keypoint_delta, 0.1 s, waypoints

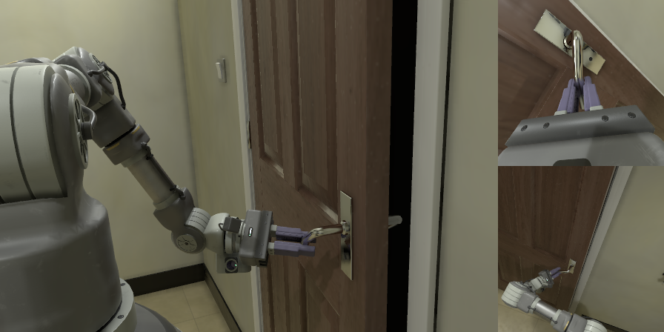R 87 362 750, 98 10 -19, -21 67 -72, 16. Camera 1331, -2 26 96, 100 7 0

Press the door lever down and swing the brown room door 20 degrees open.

R434464505491539474493525506
